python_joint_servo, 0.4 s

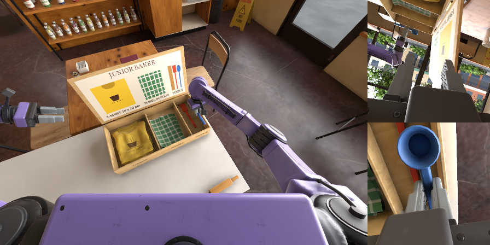R joints 51 12 120 68 -99 -113 55, 567 -77 105, 4 -7 -100, 44 -89 8, 13. L joints 74 88 84 64 11 -101 113, 447 525 265, 31 -81 -50, 88 44 -17, 40. Torso joints 837. Base. Head 0 60. Camera 117 0 776, 50 0 -87, 0 -100 0
right.servo_j([0.898, 0.212, 2.098, 1.178, -1.731, -1.976, 0.961])
right.gripper.move(0.013)
left.servo_j([1.290, 1.531, 1.470, 1.124, 0.194, -1.763, 1.973])
left.gripper.move(0.040)
torso.move(0.837)
base.move(0.000, 0.000, 0.000)
head.move(-0.001, 1.052)

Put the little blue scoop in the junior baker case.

right.servo_j([0.895, 0.206, 2.089, 1.156, -1.744, -1.948, 0.941])
right.gripper.move(0.009)
head.move(-0.001, 1.049)
